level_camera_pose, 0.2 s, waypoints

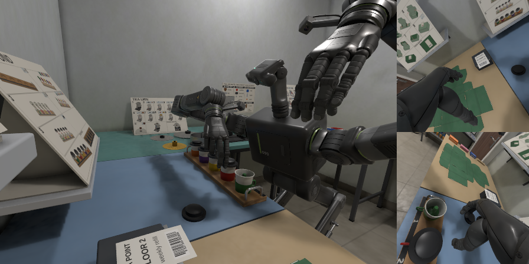R 76 214 570, 0 100 -2, 8 -2 -100, 64, tips 15 7 124, 24 86 126, 6 86 125, -10 41 64, -22 40 58. L 202 24 313, 0 100 0, 82 0 57, 96, tips 15 12 123, 21 -106 124, 4 -106 125, -13 -107 122, -28 -104 102. Base. Camera 327, 1 21 98, 100 -3 0
R519553393500600498508498400064t500500500i500500500m500500500r500500500l500500500 L550506328500600500582500557096t500500500i500500500m500500500r500500500l500500500 B500500500

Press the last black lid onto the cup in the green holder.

R512553381500600498508498400064r500499502l500500501 L551506328
